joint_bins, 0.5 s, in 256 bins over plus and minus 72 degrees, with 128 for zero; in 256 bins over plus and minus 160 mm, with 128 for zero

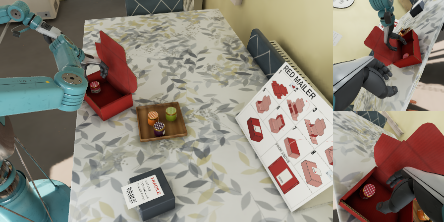R joints 70 3 -85 81 29 -82 79, 516 55 108, -5 0 -100, 100 1 -5, 59, tips 15 10 125, 21 84 125, 4 84 125. L joints 23 59 -23 116 66 -54 -20, 474 266 162, 22 0 -98, -63 77 -14, 30, tips 15 -24 124, 21 -69 125, 4 -69 125. Torso joints 319. Base. Camera 197 -862 831, 43 55 -71, 78 -62 -1

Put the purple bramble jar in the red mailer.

123 178 137 168 133 131 118 159 128 128 128 128 128 128 128 128 128 128 128 128 128 128 128 128 81 128 128 128 128 128 128 128 128 128 128 128 128 128
